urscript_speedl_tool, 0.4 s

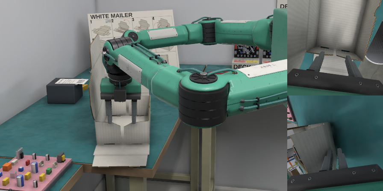R -63 448 1638, -1 73 -68, 3 68 73, 14. L -72 440 1309, -1 98 18, 100 2 -3, 58. Base. Camera 524, -1 27 96, 100 2 0

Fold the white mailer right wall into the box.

speedl(in_tool([-0.002, -0.098, 0.070, -0.06, 0.00, 0.00]), a=5) # right
rq_move(135) # right
speedl(in_tool([0.000, 0.000, 0.000, 0.00, 0.00, 0.00]), a=5) # left
rq_move(117) # left
set_base([0.000, 0.000, -0.002])
